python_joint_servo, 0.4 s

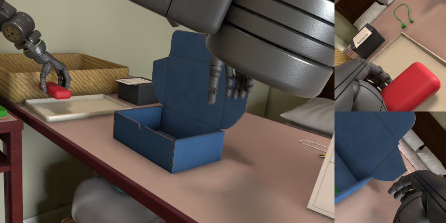R joints 55 59 -61 125 49 -71 46, 484 -178 986, 0 0 -100, 95 30 0, 66, tips 13 0 104, 17 78 105, 3 79 105, -11 79 102, -23 80 90. L joints 85 95 -122 117 39 -27 54, 392 408 868, 0 -5 -100, -100 1 0, 47, tips 13 -9 104, 18 -69 105, 3 -69 105, -11 -68 102, -23 -68 92. Torso joints 762. Base. Camera -1 -614 1124, 61 74 -27, 79 -61 10
right.servo_j([0.959, 1.022, -1.071, 2.178, 0.847, -1.237, 0.795])
right.gripper.move(0.066)
right.move_thumb(0.013, 0.000, 0.104)
right.move_index(0.017, 0.078, 0.105)
right.move_middle(0.003, 0.079, 0.105)
right.move_ring(-0.011, 0.079, 0.102)
right.move_little(-0.023, 0.080, 0.090)
left.servo_j([1.488, 1.654, -2.127, 2.048, 0.685, -0.467, 0.935])
left.gripper.move(0.047)
left.move_thumb(0.013, -0.009, 0.104)
left.move_index(0.018, -0.069, 0.105)
left.move_middle(0.003, -0.069, 0.105)
left.move_ring(-0.011, -0.068, 0.102)
left.move_little(-0.023, -0.068, 0.092)
torso.move(0.762)
base.move(0.000, 0.000, 0.000)

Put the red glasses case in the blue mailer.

right.move_index(0.017, 0.079, 0.105)
right.move_middle(0.004, 0.079, 0.105)
left.servo_j([1.492, 1.685, -2.084, 2.076, 0.766, -0.500, 0.854])
left.gripper.move(0.032)
left.move_thumb(0.011, -0.028, 0.102)
left.move_index(0.018, -0.059, 0.104)
left.move_middle(0.003, -0.064, 0.104)
left.move_ring(-0.010, -0.066, 0.102)
left.move_little(-0.023, -0.066, 0.092)
